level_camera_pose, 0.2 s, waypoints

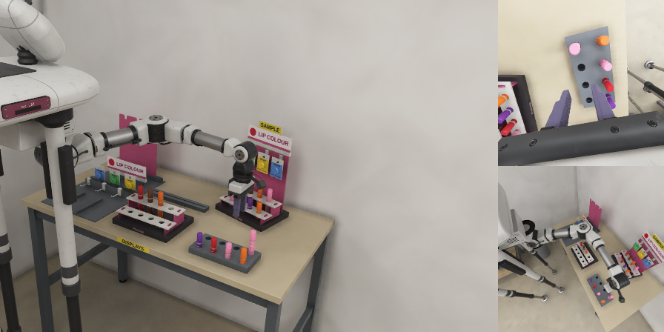R 30 773 1432, -1 100 0, -45 0 -90, 35. Base. Camera 948, 3 39 92, 100 -8 0
R508693608499600500455500410035 B500500500

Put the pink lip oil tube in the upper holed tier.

R518697602499600500455499410035 B499500500
